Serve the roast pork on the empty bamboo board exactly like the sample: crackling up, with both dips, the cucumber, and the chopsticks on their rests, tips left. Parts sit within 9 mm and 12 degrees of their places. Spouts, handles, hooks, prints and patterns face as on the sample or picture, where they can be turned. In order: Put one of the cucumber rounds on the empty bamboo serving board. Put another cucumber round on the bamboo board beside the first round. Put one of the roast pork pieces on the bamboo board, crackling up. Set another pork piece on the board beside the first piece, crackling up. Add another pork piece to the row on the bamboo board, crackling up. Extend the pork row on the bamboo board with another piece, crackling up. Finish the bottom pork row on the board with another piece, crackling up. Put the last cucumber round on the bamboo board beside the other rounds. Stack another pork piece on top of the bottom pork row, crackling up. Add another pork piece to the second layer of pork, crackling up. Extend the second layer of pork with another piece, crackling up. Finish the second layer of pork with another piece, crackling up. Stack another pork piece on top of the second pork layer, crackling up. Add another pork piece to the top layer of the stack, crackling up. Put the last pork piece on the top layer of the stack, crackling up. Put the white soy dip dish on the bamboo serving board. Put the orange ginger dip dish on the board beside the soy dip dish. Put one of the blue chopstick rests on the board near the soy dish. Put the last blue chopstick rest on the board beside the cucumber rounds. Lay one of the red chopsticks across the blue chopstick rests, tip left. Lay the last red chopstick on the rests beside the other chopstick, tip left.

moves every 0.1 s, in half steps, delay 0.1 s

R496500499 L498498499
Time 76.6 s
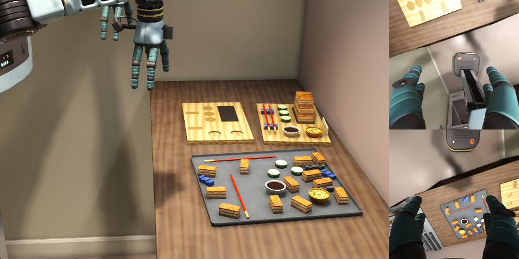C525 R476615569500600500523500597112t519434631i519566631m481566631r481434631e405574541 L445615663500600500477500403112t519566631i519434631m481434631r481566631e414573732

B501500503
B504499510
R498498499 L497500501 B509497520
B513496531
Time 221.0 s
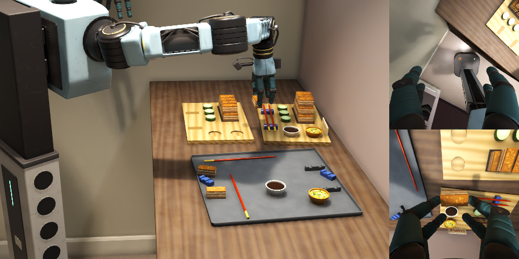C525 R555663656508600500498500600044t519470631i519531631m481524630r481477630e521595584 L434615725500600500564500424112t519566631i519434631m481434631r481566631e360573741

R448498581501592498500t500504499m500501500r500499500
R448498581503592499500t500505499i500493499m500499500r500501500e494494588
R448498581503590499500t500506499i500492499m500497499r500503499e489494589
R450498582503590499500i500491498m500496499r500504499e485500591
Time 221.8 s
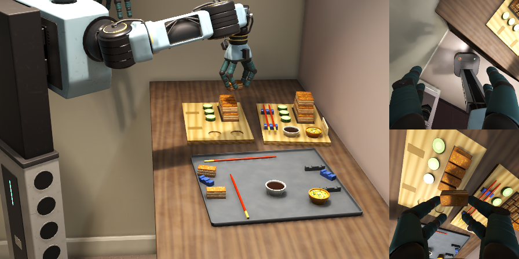C525 R537664686504600491590501544044t519471631i519531631m481523630r481478630e518594615 L434615725500600500564500424112t519566631i519434631m481434631r481566631e360573741

R465512553503562499500i500495500e475516560
R477510535503542499500r500497501
R486506517503524499500
R494502506i500495499m500501500
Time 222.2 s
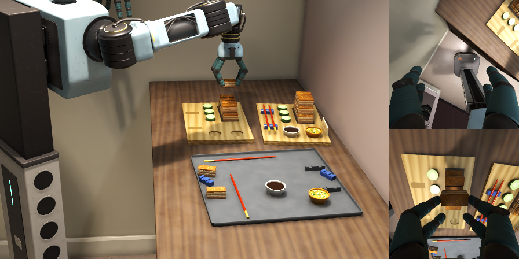C525 R532666695501600491600500510045t519470631i519531632m481525631r481475631e513596626 L434615725500600500564500424112t519566631i519434631m481434631r481566631e360573741

Rt500502499m500502500r500499500
Rr500499500
hold
Rt500505499i500492498m500497499r500503499
Rt500507499i500490498m500494499r500505499
Ri500490498r500506499
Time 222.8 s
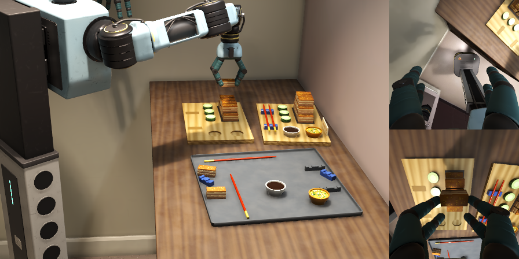C525 R531666696501600492600500508045t519470631i519531631m481526631r481474631e513597627 L434615725500600500565500424112t519566631i519434631m481434631r481566631e360573741

R501498496t500507499
R502500494i500491499m500499500r500501500
Rt500504500i500493499m500502500r500498500
R499500494i500494499m500504501r500496501
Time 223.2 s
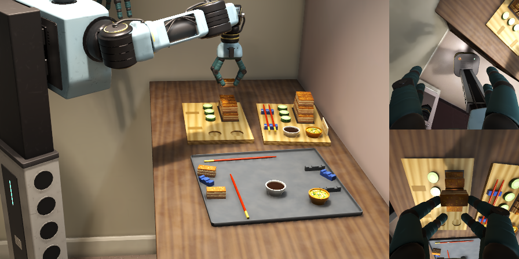C525 R531666696501600492600500508043t519471631i519530631m481521630r481479630e513597627 L434615725500600500565500424112t519566631i519434631m481434631r481566631e360573741

Rt500503500i500495499m500504501r500495501
Rt500502500m500504501
Ri500496499r500497500
R499502497i500497499m500503500
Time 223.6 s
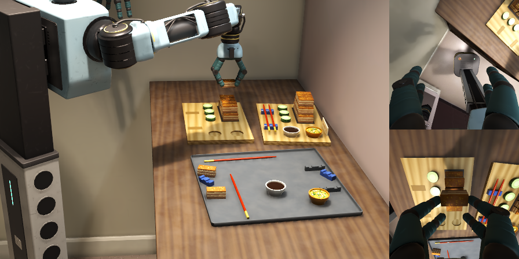C525 R531666696501600492600500508044t519470631i519531631m481525631r481475631e513597627 L434615725500600500565500424112t519566631i519434631m481434631r481566631e360573741

R499512497500502500500t500503499i500496499m500501500
R501524498t500505499i500493499m500498499r500502500
R500534500500502500500t500506499i500490499m500495499r500505499
R500538500500502500500t500506499i500489498m500494499r500506499
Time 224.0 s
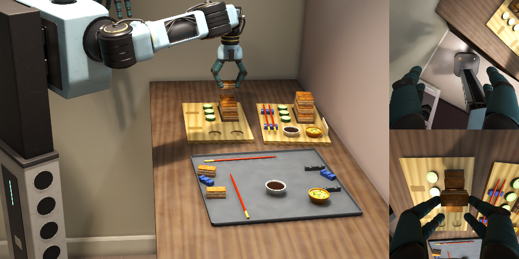C525 R532668696501600491600500507045t519470631i519531631m481527631r481474630e513598627 L434615725500600500564500424112t519566631i519434631m481434631r481566631e360573741

R499534497
R498526496i500491499m500499500r500501500
R498516496t500504499i500493499m500502500r500498500
Rt500502499i500497499m500501500r500499500
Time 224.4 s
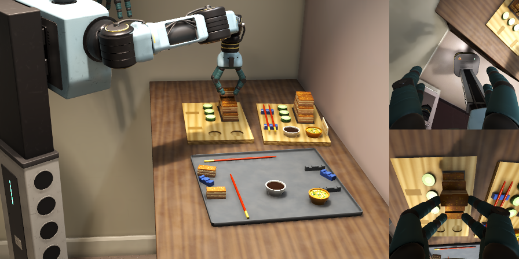C525 R532674696500600491600500506043t519471631i519530631m481522630r481479630e513601628 L434615725500600500564500424112t519566631i519434631m481434631r481566631e360573741

R499502497t500499500i500499500
Rt500498500i500502500m500501500r500499500
Rt500496500i500504500m500504500r500496500
Rt500491500i500509500m500513501r500487501
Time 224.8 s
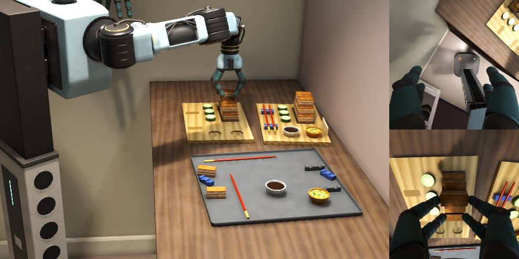C525 R532675696500600491600500506046t519469631i519531631m481523630r481478630e513602628 L434615725500600500564500424112t519566631i519434631m481434631r481566631e360573741

Rm500513501r500487501
Rt500496500i500503500r500489501
Rm500506500
Rt500501500
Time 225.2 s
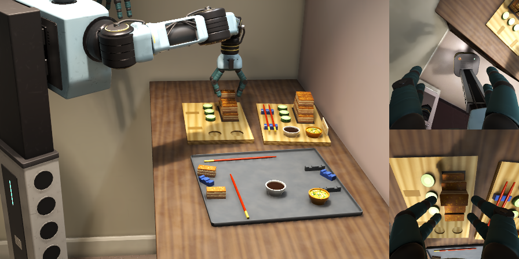C525 R532675696500600491600500506062t519461631i519539631m481534631r481466631e513602628 L434615725500600500565500424112t519566631i519434631m481434631r481566631e360573741

Rt500501500r500498500
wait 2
R499496497
R499490497
R498478496
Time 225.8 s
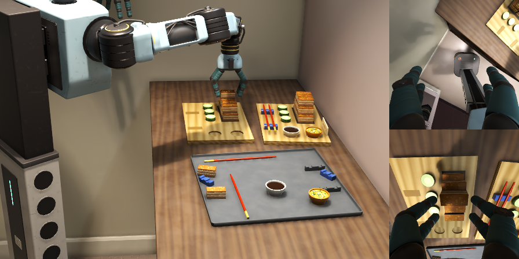C525 R532675696500600491600500506060t519462631i519538631m481537631r481463631e513602628 L434615725500600500564500424112t519566631i519434631m481434631r481566631e360573741

R497466491
R493460471498502499500
R489460447496504499500e518464455
R483472414494506501500e528460430
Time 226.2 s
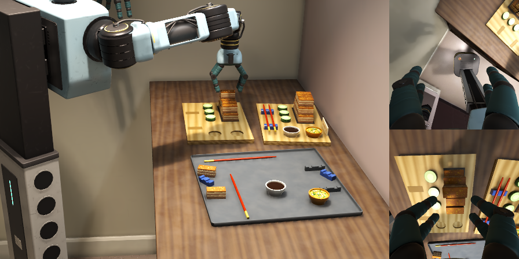C525 R531670693501600491600500506059t519462631i519538631m481537631r481463631e514599626 L434615725500600500564500424112t519566631i519434631m481434631r481566631e360573741

R477482386492508502500
R473492364490510501500
R472498351487512501500
R471500349487512501500
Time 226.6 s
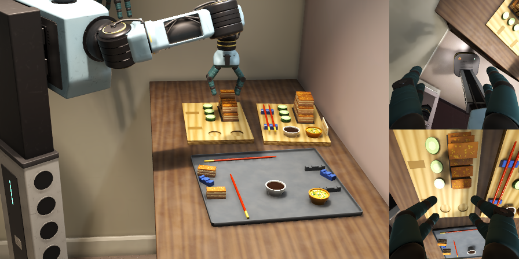C525 R527667673501599487600499501059t519462631i519538631m481537631r481463631e519592610 L434615725500600500565500424112t519566631i519434631m481434631r481566631e360573741

R469500347487512501500e504490378
R468500346489510502500e494496379
R468502346486510503500e487512371
R468506346486512503500e479538369
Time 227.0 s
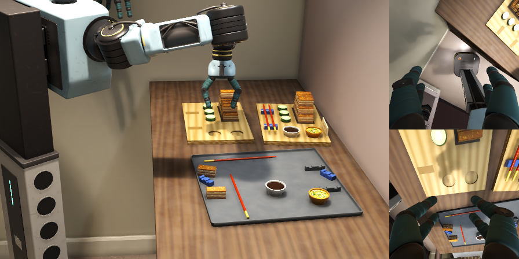C525 R522667646500598481600499494059t519462631i519538631m481537631r481463631e521590587 L434615725500600500565500424112t519566631i519434631m481434631r481566631e360573741

R469514347486512503500
R469528347486512503500
R468542349486510503500
R467554351486510503500
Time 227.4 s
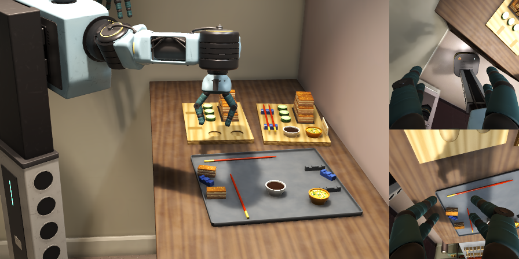C525 R517670619497597474599500487059t519462631i519538631m481537631r481463631e515598562 L434615724500600500565500424112t519566631i519434631m481434631r481566631e360573741

R468560356489510502500
R472556376489510502500e415548412
R478546399490508501500e430524436
R485530432
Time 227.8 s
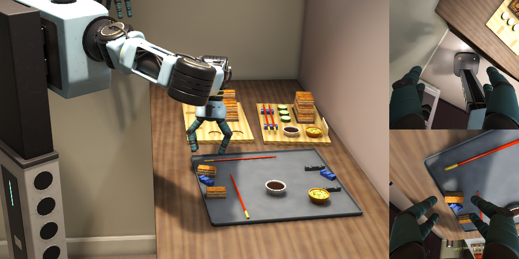C525 R512680596494595469598500481059t519462631i519538631m481537631r481463631e500610542 L434615724500600500565500424112t519566631i519434631m481434631r481566631e360573741

R491518460494502501500
hold
hold
hold
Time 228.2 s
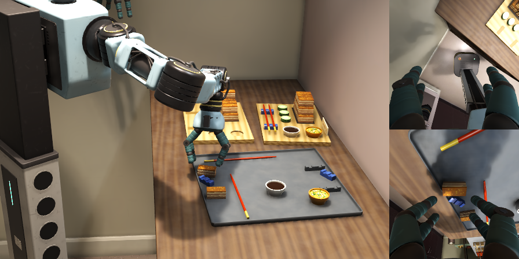C525 R511683589493594467598500480059t519462631i519538631m481537631r481463631e493610537 L434615725500600500565500424112t519566631i519434631m481434631r481566631e361573741

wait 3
R497500501
hold
R497500501
hold
hold
R500508500
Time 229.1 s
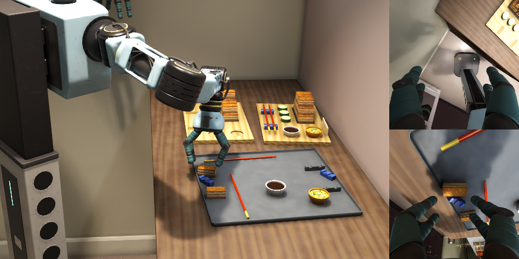C525 R510683589493594467598500480059t519462631i519538631m481537631r481463631e493610537 L434615724500600500564500424112t519566631i519434631m481434631r481566631e361573741

R500518500499502497500
R500524500
R500526500t500505500i500495500m500495500r500505500
R498520499
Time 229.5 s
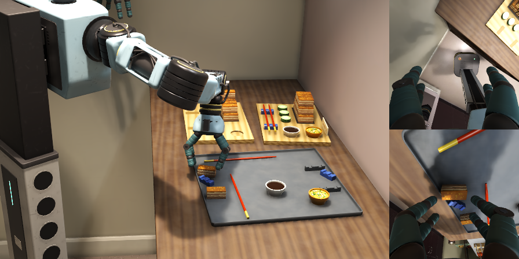C525 R511687589493594466598499479059t519462631i519538631m481537631r481463631e495610538 L434615724500600500565500424112t519566631i519434631m481434631r481566631e361573741

R498512499t500505500i500495500m500495500r500505500
R498506499t500505500i500495500m500495500r500505500
Rt500505500i500495500m500495500r500505500
Rt500502500m500497500r500503500
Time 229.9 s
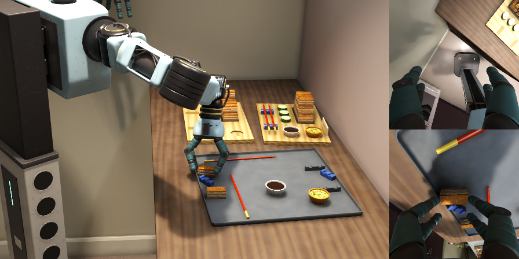C525 R511689589493594466598499479048t519468631i519532631m481532631r481468631e496610538 L434615724500600500564500424112t519566631i519434631m481434631r481566631e361573741

Rt500505499i500492498m500493499r500507499
Ri500491498m500493499r500507499
R498498499t500506499i500490498m500492499r500508499
R498496499t500507499i500490498
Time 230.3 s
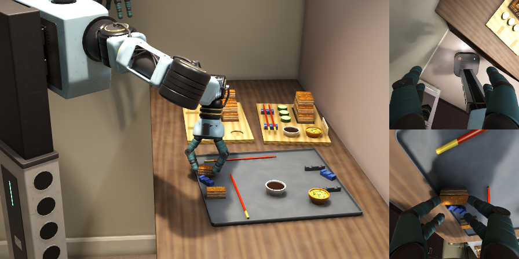C525 R511689589494594466598499479044t519470631i519530631m481525630r481475630e496610538 L434615724500600500565500424112t519566631i519434631m481434631r481566631e361573741

R497490501
R499478502t500506500i500491499m500499500
R500462507t500504499i500493499m500502500r500498500
R503442524500498500500t500503499i500495499m500503500r500497500
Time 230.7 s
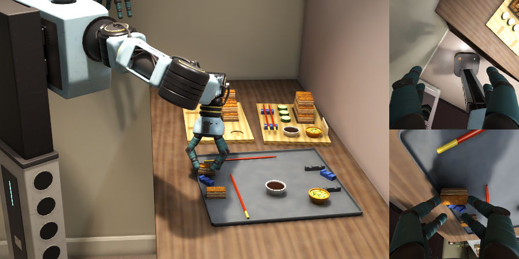C525 R511687589494594466598499479044t519471631i519530631m481522630r481479630e495610538 L434615724500600500565500424112t519566631i519434631m481434631r481566631e361573741

R507424543500496500500t500502500m500504501r500496501
R513412574500494500500i500496500m500504501r500496501
R521410603500492500500t500504500i500493499m500501500r500499500
R525420625499490502500t500506499i500492499m500498499r500502499
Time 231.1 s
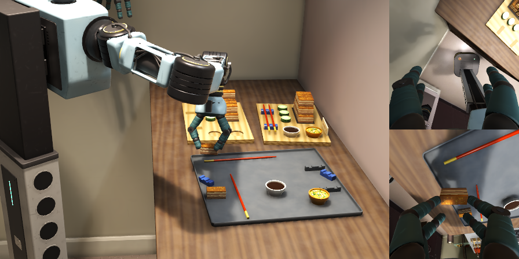C525 R513673598495594467598499481045t519470631i519531631m481525631r481475631e499609541 L434615724500600500565500424112t519566631i519434631m481434631r481566631e361573741

R526434638499488502500i500491499m500496499r500504499
R526454642502488501500e576448642
R525472646502488501500i500492499m500499500r500501500e561456646
R526484645503488499500t500504499i500493499m500501500r500499500
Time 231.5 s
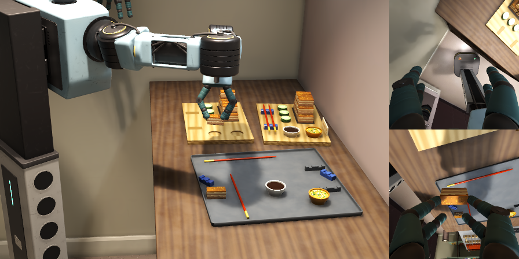C525 R518663622496594466599500488044t519470631i519530631m481522630r481478630e516601562 L434615725500600500564500424112t519566631i519434631m481434631r481566631e361573741

R526494645503488499500i500494499m500503501r500497501
R526498645503488499500t500503500i500495500
R526500645503488499500m500503501r500497501
R526502645503488499500i500495499m500501500r500499500
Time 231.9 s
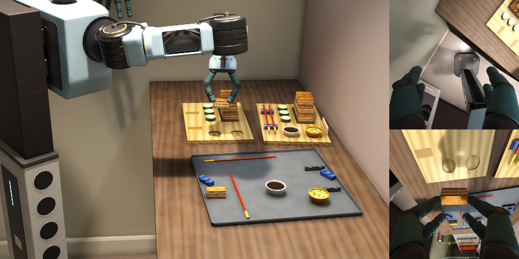C525 R524661648498594465600500495044t519470631i519531632m481525630r481476631e522597589 L434615725500600500564500424112t519566631i519434631m481434631r481566631e360573741

R527502643503488499500e476504645
R527504640501488498500m500501500r500499500
R527506633502488497500t500503499i500496499
R521512613502490497500i500495499
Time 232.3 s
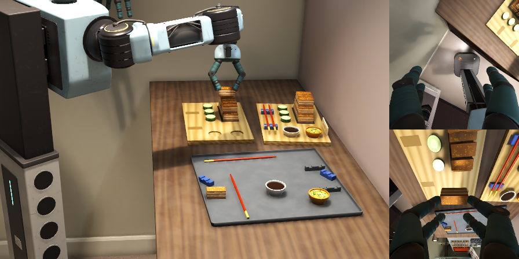C525 R529661674500594465600501502045t519470631i519531631m481525631r481475631e519598615 L434615725500600500564500424112t519566631i519434631m481434631r481566631e360573741

R518512589504492498500r500501500
R510510557504494498500t500505500i500492499m500498500r500502500
R506508531t500506499i500490498m500495499r500505499
Ri500489498
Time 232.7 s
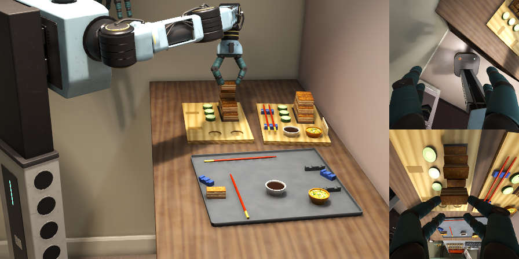C525 R531663689501594465600501507044t519470631i519531631m481525631r481475631e509602634 L434615725500600500564500424112t519566631i519434631m481434631r481566631e360573741

R502502501501498498500t500505499i500491499m500498500r500502500
Rt500504499i500493499m500501500r500499500
Rt500503499i500494499m500503500r500497500
Ri500495499m500503500r500496500
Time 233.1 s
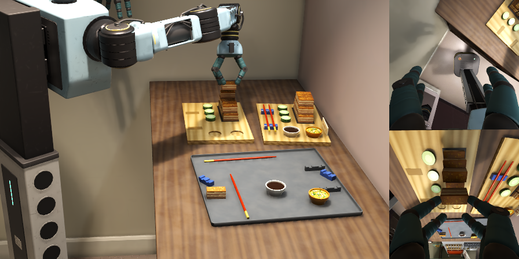C525 R532664690502594466600500508044t519471631i519531631m481523630r481478630e507603636 L434615725500600500564500424112t519566631i519434631m481434631r481566631e360573741

Rt500502500m500503501
Rt500504500i500494499m500501500r500499500
R502498494t500505500i500491499m500497500r500503500
Rt500507499i500489498m500495499r500505499
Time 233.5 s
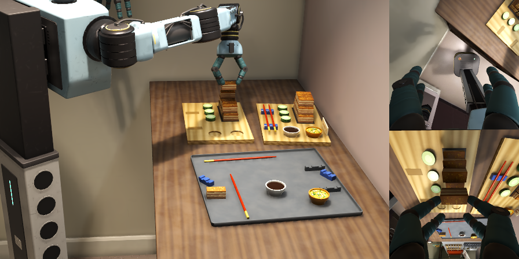C525 R532664690502594466600500508044t519470631i519531631m481525630r481475630e507603636 L434615725500600500565500424112t519566631i519434631m481434631r481566631e360573741

R500498493i500490498
Rt500505499i500492499m500499500r500501500
Rt500504499i500494499m500502500r500498500
Rt500503499i500495499m500504501r500496501
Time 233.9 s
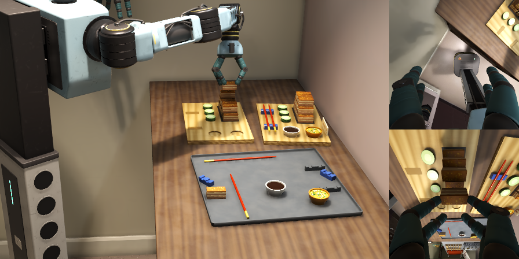C525 R532664690502594466600500508044t519471631i519530631m481521630r481478630e508603636 L434615725500600500565500424112t519566631i519434631m481434631r481566631e360573741

R499500497m500504501r500496501
R499504497t500502500i500496500m500504501r500496501
R499514497t500503500i500494499m500501500r500499500
R499526497t500505500i500492499m500498500r500502500
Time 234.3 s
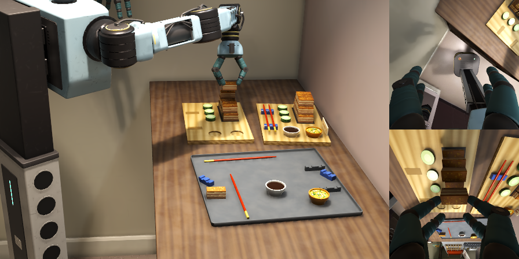C525 R532664690502594466600500508045t519470631i519531631m481526631r481474631e508603636 L434615725500600500565500424112t519566631i519434631m481434631r481566631e360573741

R498536499500498500500t500506499i500491498m500496499r500504499
R498538499m500497499
R499534497t500504499i500493499m500499500r500501500
R499526497i500494499m500502500r500498500
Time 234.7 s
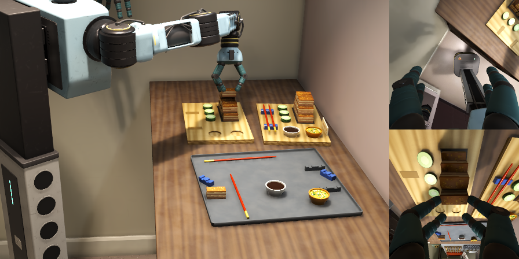C525 R532671690502594466600501508044t519471631i519531631m481523630r481477630e507606637 L434615725500600500564500424112t519566631i519434631m481434631r481566631e360573741

R498516496t500503500i500495500r500497501
R498508496t500502500i500497500m500501500r500499500
Rt500501500i500499500m500499500r500501500
Rt500498500i500502500m500501500r500499500
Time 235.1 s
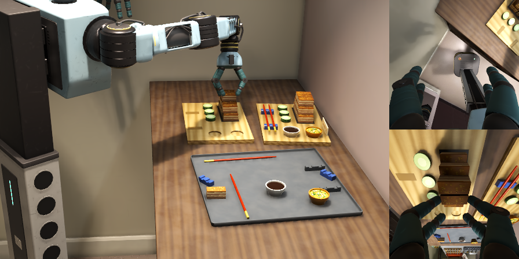C525 R532674690503594466600500508045t519470631i519531632m481524630r481476630e506608637 L434615725500600500564500424112t519566631i519434631m481434631r481566631e360573741

Rt500496500i500504500m500503500r500497500
Rt500491499i500509499m500512500r500488500
Rt500492500m500512501
Rt500496500i500503500r500490501
Rm500506500
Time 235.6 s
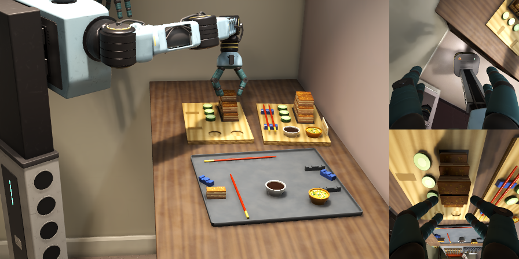C525 R532674690503594466600500508059t519463631i519538631m481532631r481468630e506608637 L434615725500600500565500424112t519566631i519434631m481434631r481566631e360573741

Rm500503500
Ri500499500r500498500
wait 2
R498496496
R498490496
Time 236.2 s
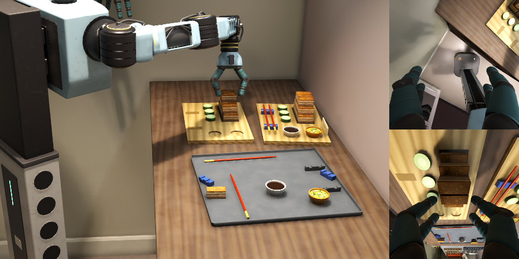C525 R532674690503594466600500508060t519462631i519538631m481537631r481462631e506608637 L434615725500600500565500424112t519566631i519434631m481434631r481566631e360573741

R499478494
R498466489i500499500m500499500r500501500
R497460469503500499500t500504500i500493500m500493500r500507500e529468459
R493462445506500502500t500501500i500499500m500499500r500501500e548458431
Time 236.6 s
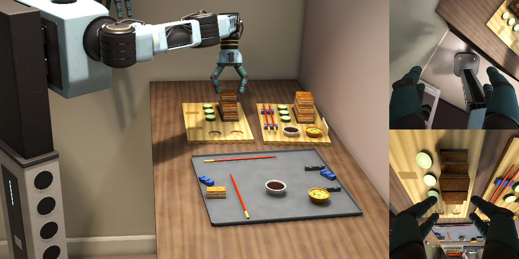C525 R532671690503594466600500509059t519462631i519538631m481537631r481462631e507606636 L434615725500600500564500424112t519566631i519434631m481434631r481566631e360573741

R491472412509502501500t500504499i500494499m500494499r500506499
R485482382511502502500t500500499i500501500m500502500r500499500
R483492359513502502500t500499500
R479496347515502503500t500499500
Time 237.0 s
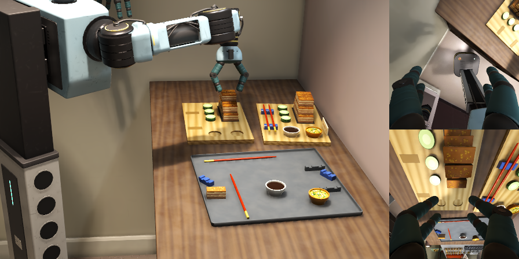C525 R531665677503596471600499508052t519465631i519533631m481533631r481467631e518599618 L434615725500600500564500424112t519566631i519434631m481434631r481566631e360573741

R479500344515502503500i500502500
R477500343514502504500r500499500
R479500344514502504500
R477500343514502504500
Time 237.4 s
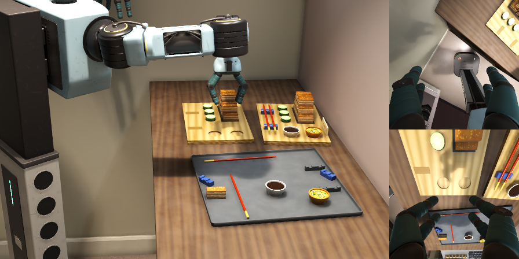C525 R527665651502598481600499508055t519464631i519535631m481536631r481465631e522599586 L434615724500600500565500424112t519566631i519434631m481434631r481566631e360573741

R479502344513502502500
R479504344513502502500
R478512346513502502500
R476524345512502503500e355552360
